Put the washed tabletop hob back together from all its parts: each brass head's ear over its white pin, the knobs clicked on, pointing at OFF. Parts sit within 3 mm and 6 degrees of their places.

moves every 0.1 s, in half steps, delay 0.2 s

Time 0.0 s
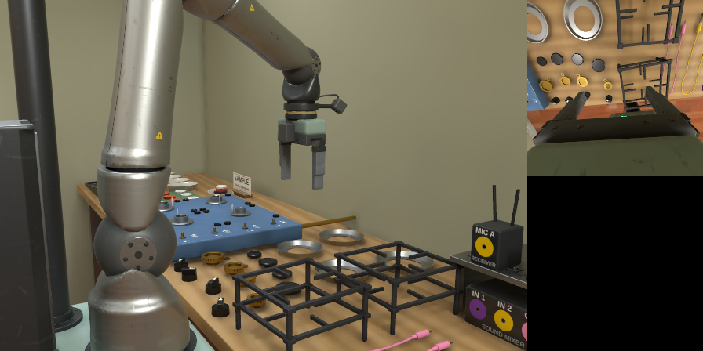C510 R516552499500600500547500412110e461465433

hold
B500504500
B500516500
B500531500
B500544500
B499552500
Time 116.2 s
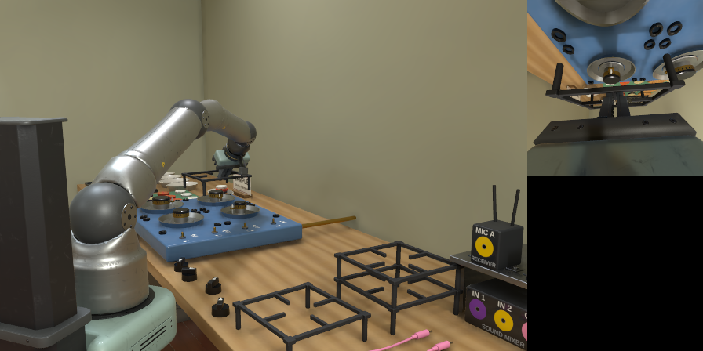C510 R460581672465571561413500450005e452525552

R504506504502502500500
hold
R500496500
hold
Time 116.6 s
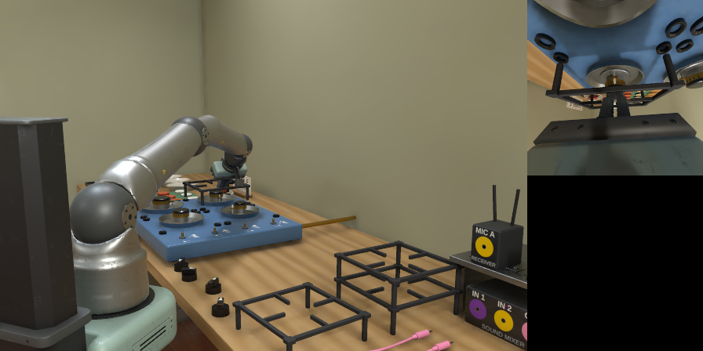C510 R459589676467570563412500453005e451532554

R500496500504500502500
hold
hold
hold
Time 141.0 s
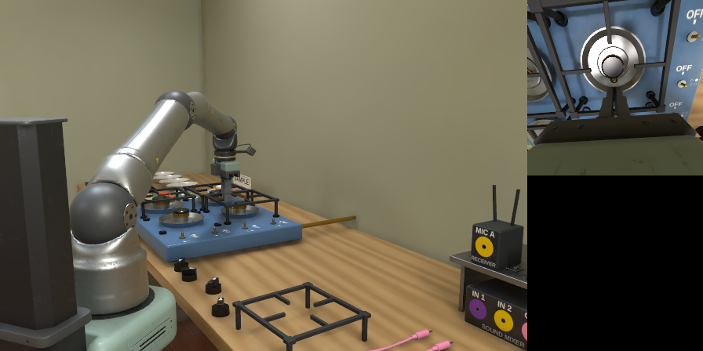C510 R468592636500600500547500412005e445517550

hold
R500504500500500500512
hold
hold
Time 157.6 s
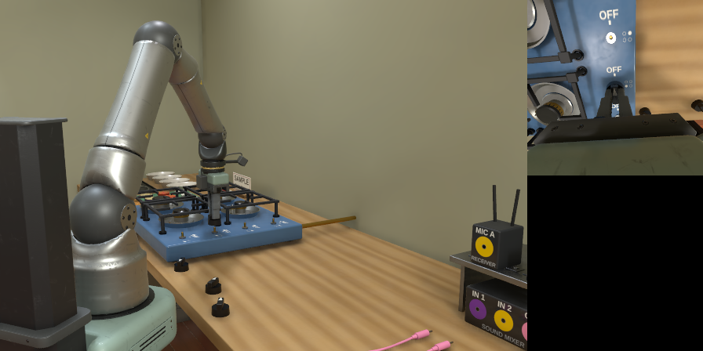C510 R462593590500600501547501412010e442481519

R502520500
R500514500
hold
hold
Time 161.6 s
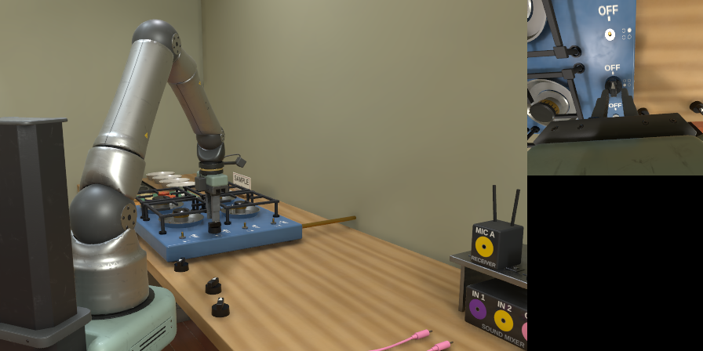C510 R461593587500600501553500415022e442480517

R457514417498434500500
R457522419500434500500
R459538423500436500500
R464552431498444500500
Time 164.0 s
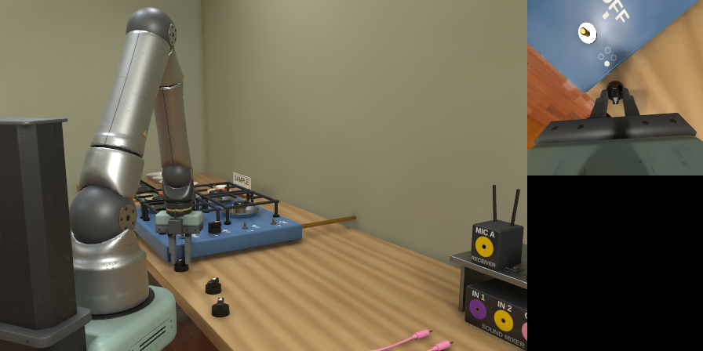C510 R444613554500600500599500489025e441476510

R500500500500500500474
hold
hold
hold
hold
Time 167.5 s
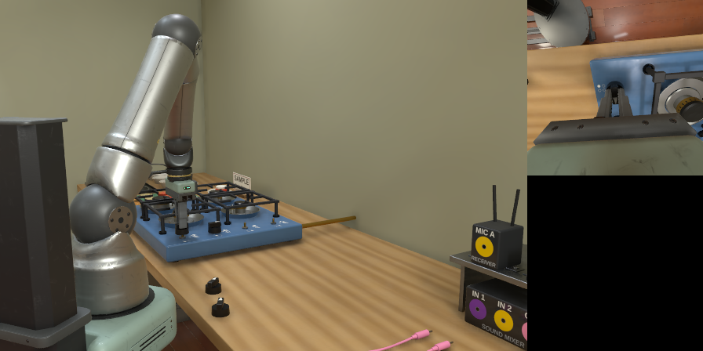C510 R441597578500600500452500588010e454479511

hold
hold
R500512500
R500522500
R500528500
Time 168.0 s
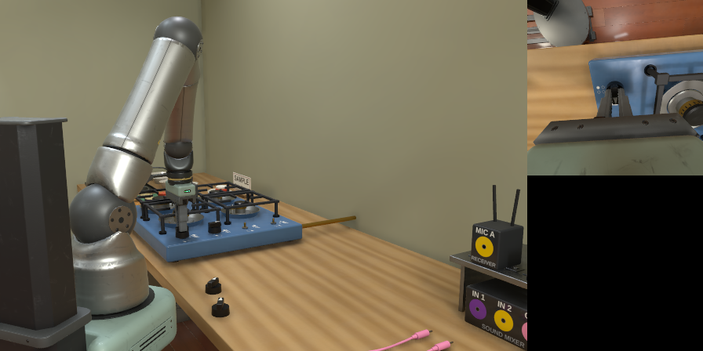C510 R441598578500600500452500588010e454480511

R500534498
R498534498
R498532498
R498520500
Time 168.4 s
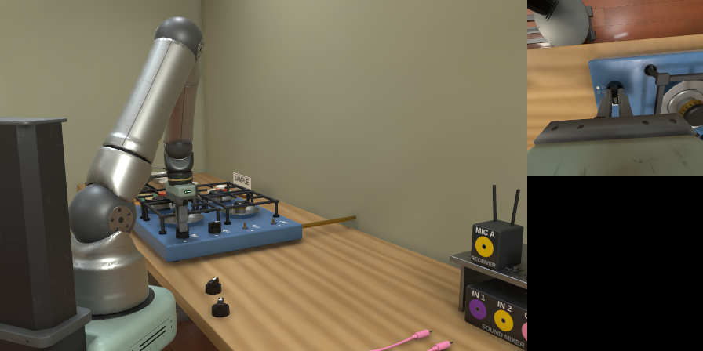C510 R441599578500600500452500588010e455480512

R498508500
R498502500
R498498500
hold
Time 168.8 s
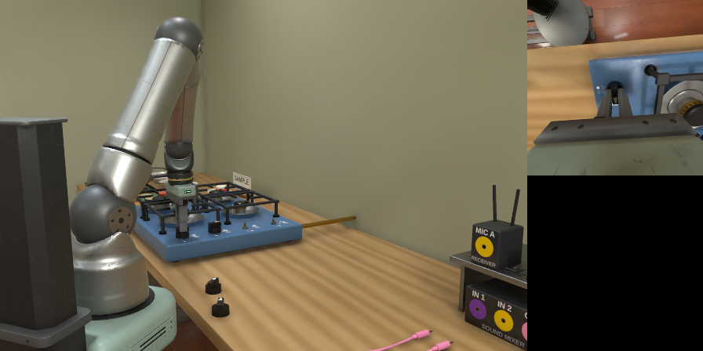C510 R441599578500600500452500588010e455480512

hold
hold
R498498500500500498512
hold
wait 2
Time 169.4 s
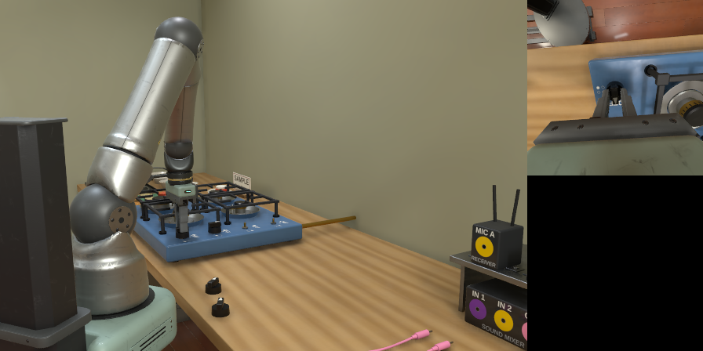C510 R441599578500600500452500587022e454480512

hold
hold
R502478496500504500500
R505458490500512500500
R515460469502538498500
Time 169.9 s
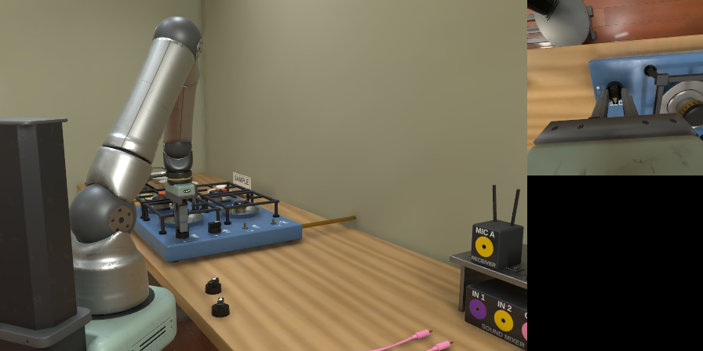C510 R441598578501600500452501588022e454480512

R528474448502566496500
R533488435501582494500
R534502429499588492503
R534510427497588492500
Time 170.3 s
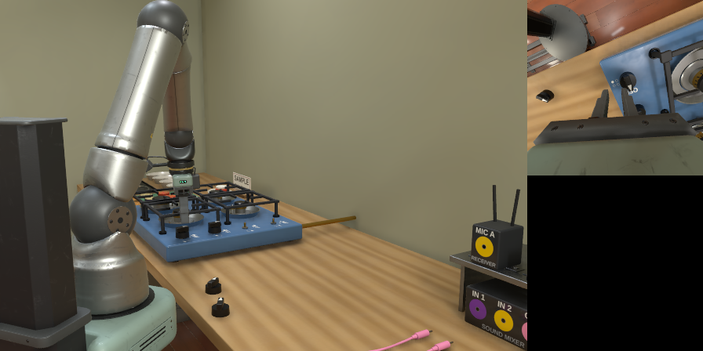C510 R445590569503600500487500599022e449474502

R534512429498586494500
R534514429496586494500
R534516427494588495500
R532516427494588495500
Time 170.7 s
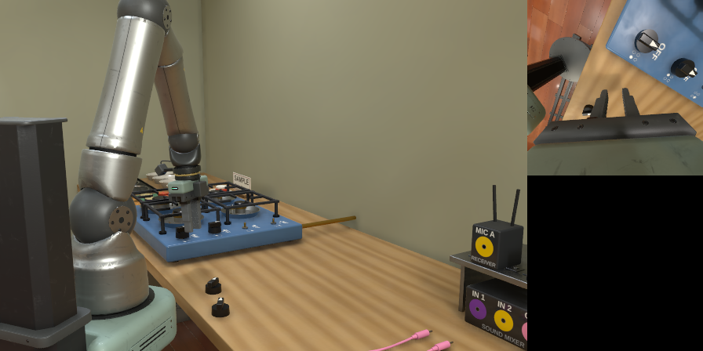C510 R453592553507600495552500585025e442469494

R532518427494586495500
R532520427494586497500
R530522427494588499500
R528528427492586501500
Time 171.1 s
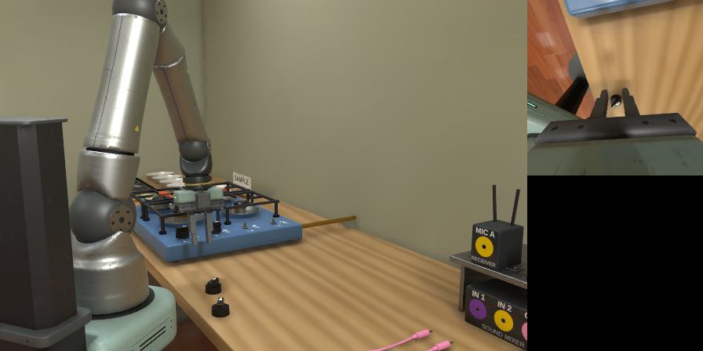C510 R460596537505599486594500534025e440468491

R527532434492582501500
R522534450494564500500
R513534467496540500500
R507522483498518500500e523510508
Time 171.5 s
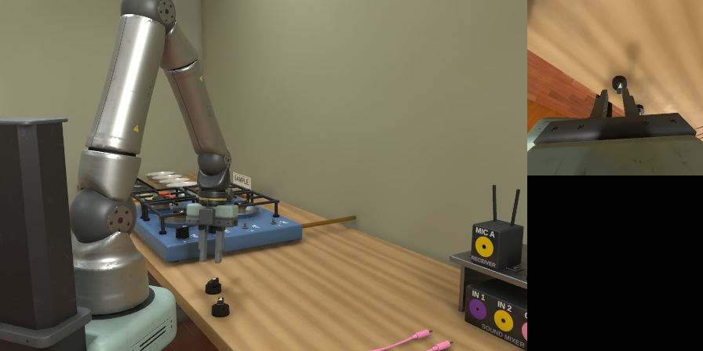C510 R466603522494598482595500470025e444469490

hold
R500500500500500500500
hold
hold
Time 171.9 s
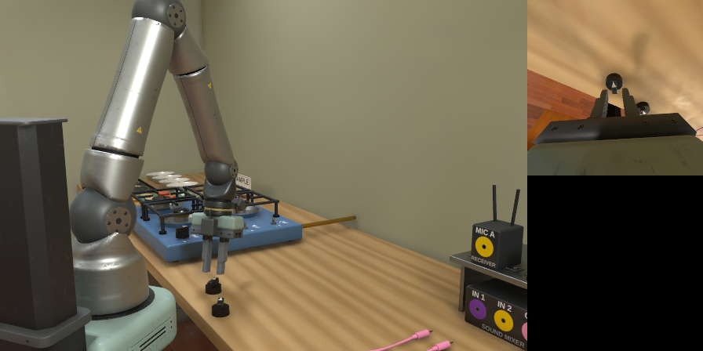C510 R468607519491598481591500458025e449470492

hold
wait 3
R498510500
R498522500
R498526502500502500500
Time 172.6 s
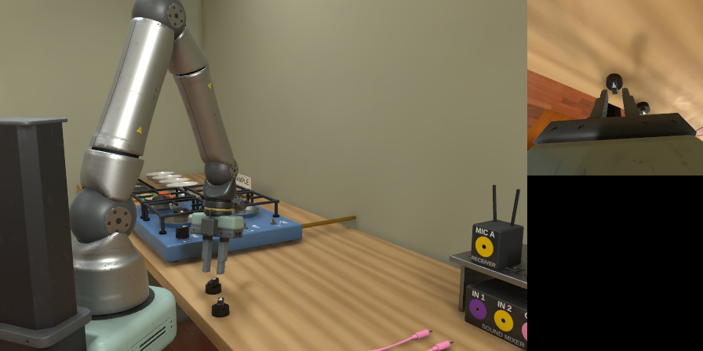C510 R468607519491598481591500458025e449470492

R498524500
R500516500
R500508500
R500504502
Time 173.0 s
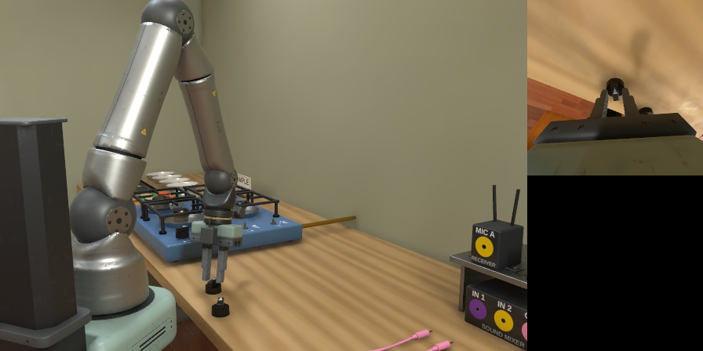C510 R467612519491598481590500457025e452473496

R500502500
hold
R500500500500500500474
R500500500
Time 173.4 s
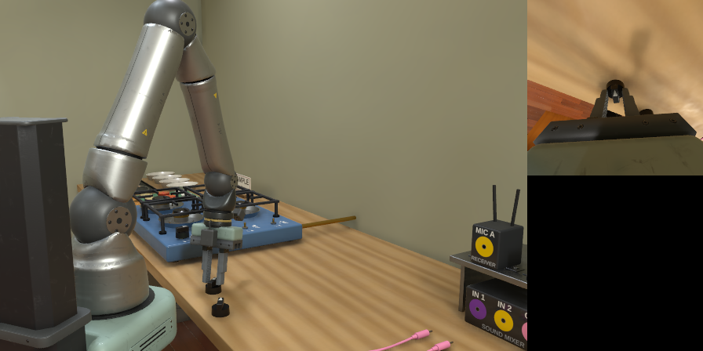C510 R467613519491598481590500457025e453473498

hold
hold
hold
hold
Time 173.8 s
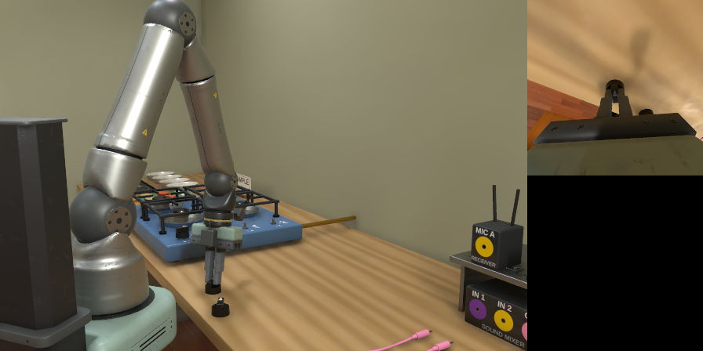C510 R467613519491598481590500457010e453473497

R503490510500502500500
R506478526500506500500
R511470557500512500500
R515466589500520500500
R519466607500524500500
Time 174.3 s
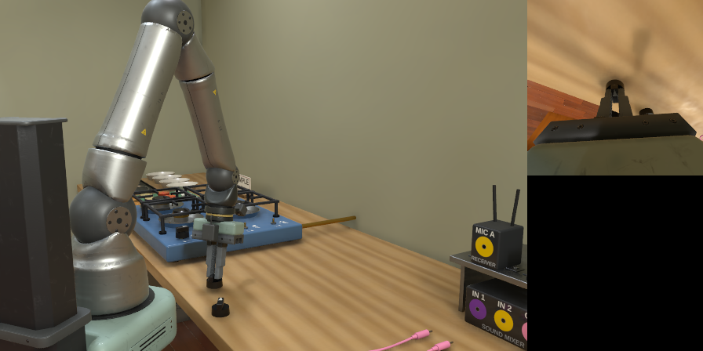C510 R468610523490598482589500454010e452473497

R521466611500524500500
R521468613500526500500
R521468613500526500500
R521468613502526500500
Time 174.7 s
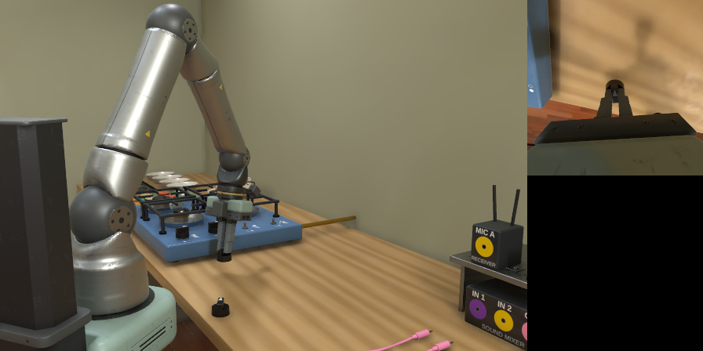C510 R473602547487598483579500439010e453475503

R521468613502526500500
R521470613502524500500
R521472613502524500500
R521478613500526500500
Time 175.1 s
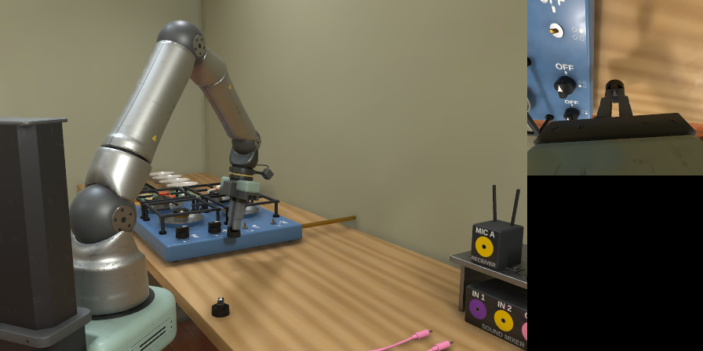C510 R477595572484598486565500424010e455482513

R521486609500526500500
R515504581502518500500
R508516548502510500500
R506512522
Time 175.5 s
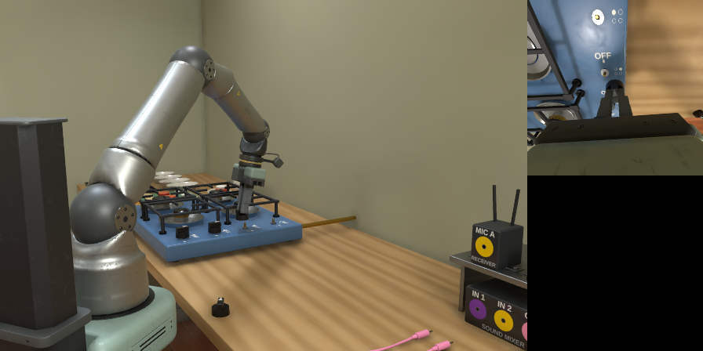C510 R482591596482598489550500413010e458493527

hold
R500500500
hold
hold
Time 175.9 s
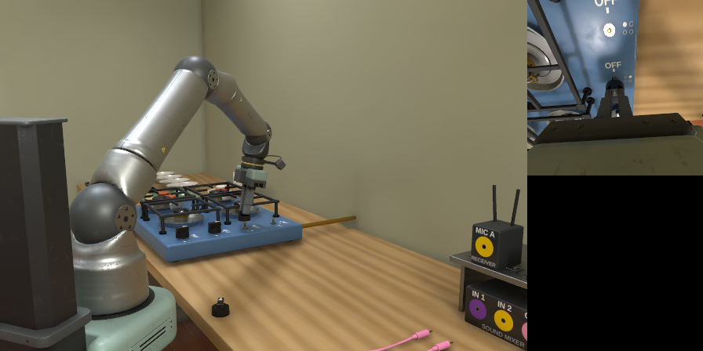C510 R483593600481598490547500412010e460498531

hold
R502504500500502500500
R502508500
R502516498
R500524500
R500522500
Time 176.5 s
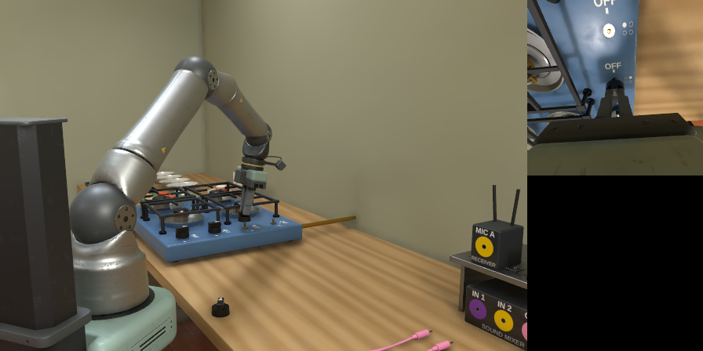C510 R483594601481598490547500412010e460498531

R500514500
R500506500
R500502500500500500500
hold
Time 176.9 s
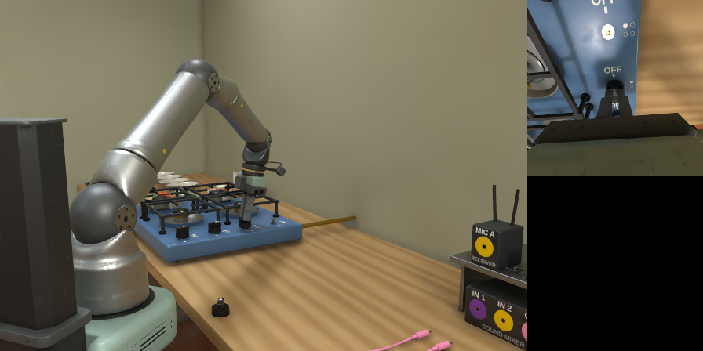C510 R483598600482598491547500412010e460500532

hold
R500510500e508502497
R500520500
R500528500
R500534500
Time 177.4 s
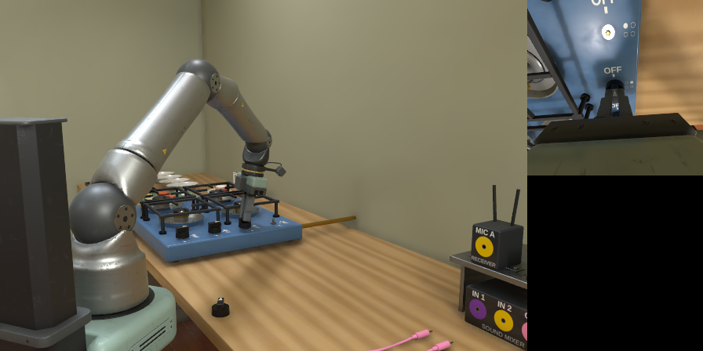C510 R483598601482598491547500412010e461500532

R500536498
R498532498
R498520498
R498508498
R500502498
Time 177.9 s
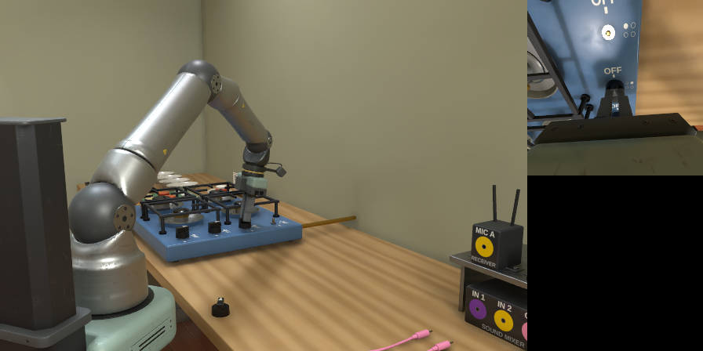C510 R483598601481598491547501412010e462500532

R500498498
hold
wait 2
R500500500
hold
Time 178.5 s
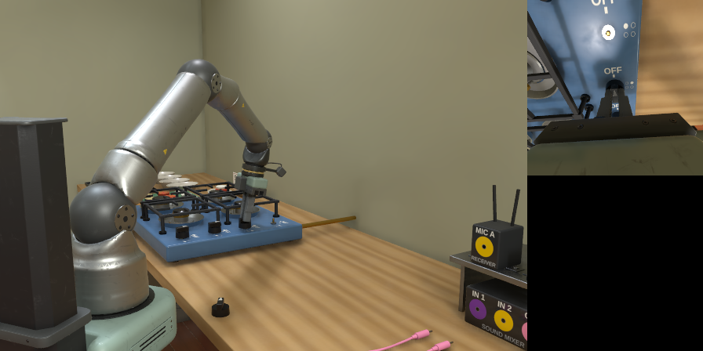C510 R483598601481598491547500412010e461500532

hold
hold
R500500500500500500512
hold
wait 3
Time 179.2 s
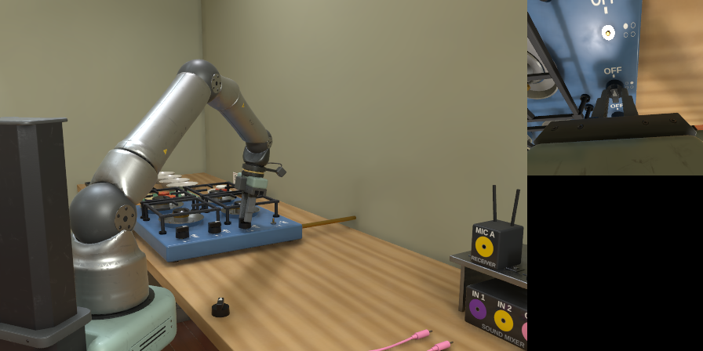C510 R483598601481598491547500412022e461500532

hold
R500482496
R499466488
R496468456
R493482420498500504500
R491494394497500506500
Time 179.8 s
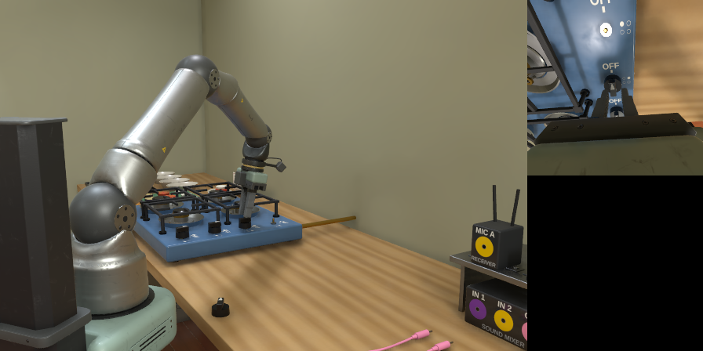C510 R483594598482598491547500412022e461498530

R490504382495500506529
R490510378495500506500
R490514376497500506500
R490516376497500508500
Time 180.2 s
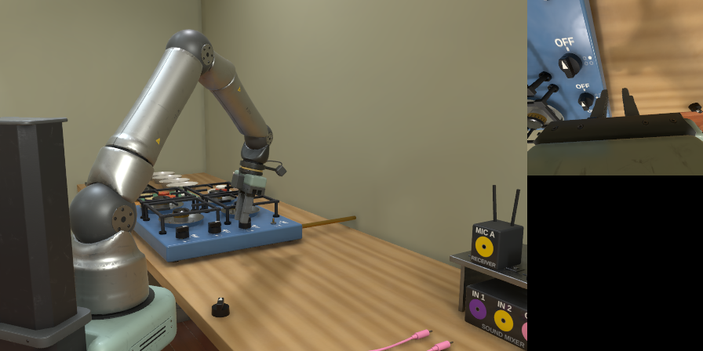C510 R481593574477597488547500412040e459486517

R490514376495500508500
R492514378495500506500
R490514378495500506500
R490514376495500506500
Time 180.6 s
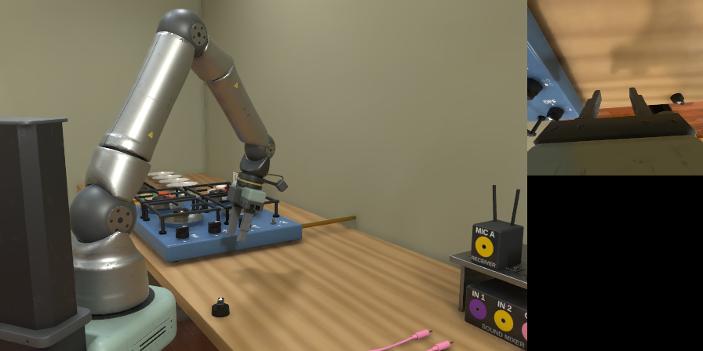C510 R479596547472595486546501411051e457477504

R490516378497500506500
R490516378497500506500
R490518378495500506500
R492524382495500506500
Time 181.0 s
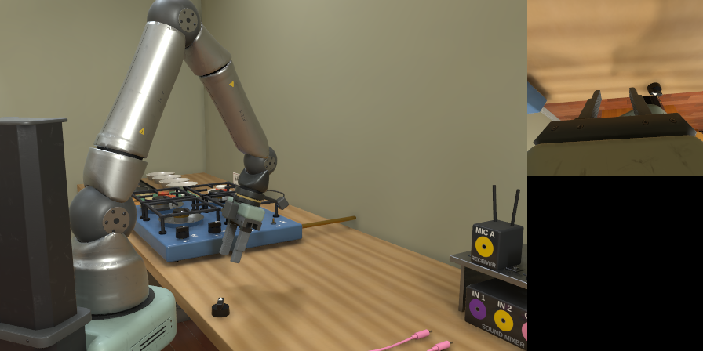C510 R476600516467593484546501411051e455472491

R493530390497500506500
R493534420496500504500
R496534454
R500522480
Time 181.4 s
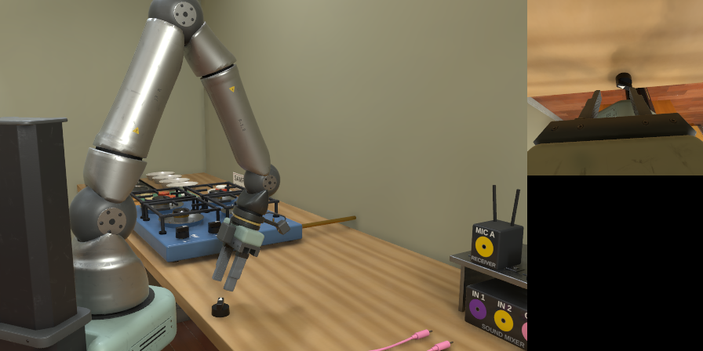C510 R474606494463591482546501411051e458472487

hold
hold
hold
hold
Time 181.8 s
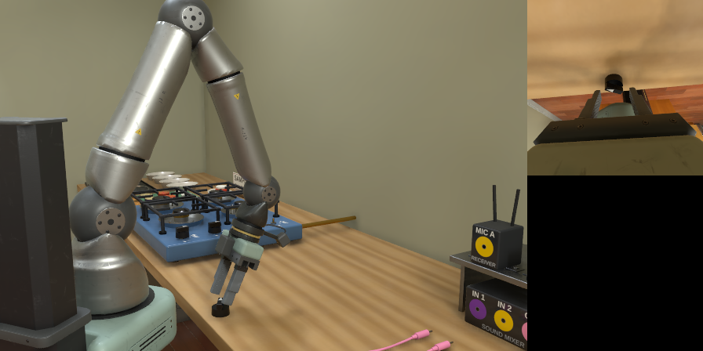C510 R474609490463591481546500411051e462473487

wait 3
R498512500500502502500
R498522502
R500526502500502500500
R498524500
